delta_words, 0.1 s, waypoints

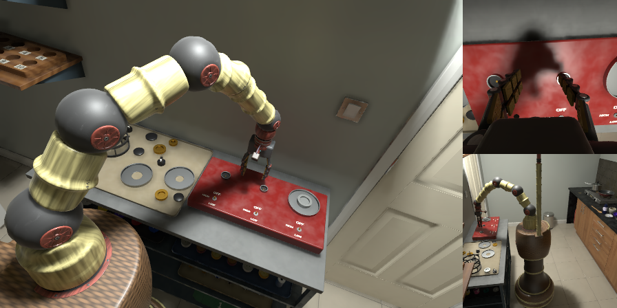R 206 790 747, 2 100 2, 95 -1 -32, 75. Base. Camera 912, 10 68 73, 99 -14 0

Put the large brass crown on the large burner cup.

R left 57 up 1 away 20 tipaway 1 B500500500
